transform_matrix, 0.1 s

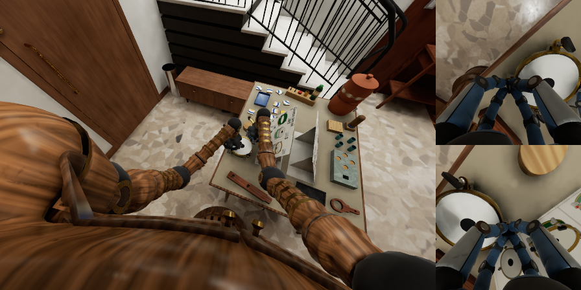R 749 -70 76, 0 0 -100, -3 -100 0, 10, tips 0 -14 179, 16 -3 178, -2 15 178, -17 4 179. L 627 81 78, 0 0 -100, 100 -4 0, 10, tips 0 15 178, 17 -3 178, 1 -15 178, -16 3 178. Base. Camera 102 20 1018, 48 15 -86, 29 -96 0
right matrix: 0.999 -0.032 0.000 0.749 -0.032 -0.999 -0.004 -0.070 0.000 0.004 -1.000 0.076; gripper: 0.010; thumb: 0.000 -0.014 0.179; index: 0.016 -0.003 0.178; middle: -0.002 0.015 0.178; ring: -0.017 0.004 0.179
left matrix: 0.039 0.999 0.002 0.627 0.999 -0.039 0.003 0.081 0.003 0.002 -1.000 0.078; gripper: 0.010; thumb: 0.000 0.015 0.178; index: 0.017 -0.003 0.178; middle: 0.001 -0.015 0.178; ring: -0.016 0.003 0.178
base: 0.000 0.000 0.000

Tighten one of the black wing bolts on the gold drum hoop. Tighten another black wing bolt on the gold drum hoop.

right matrix: 0.988 0.154 0.000 0.749 0.154 -0.988 -0.005 -0.070 0.000 0.005 -1.000 0.076; gripper: 0.031; thumb: 0.000 -0.027 0.178; index: 0.027 -0.001 0.179; middle: -0.001 0.027 0.179; ring: -0.028 0.001 0.178
left matrix: -0.149 0.989 0.001 0.627 0.989 0.149 0.002 0.081 0.002 0.001 -1.000 0.078; gripper: 0.031; thumb: 0.000 0.027 0.178; index: 0.028 -0.001 0.178; middle: 0.000 -0.027 0.179; ring: -0.029 0.001 0.178
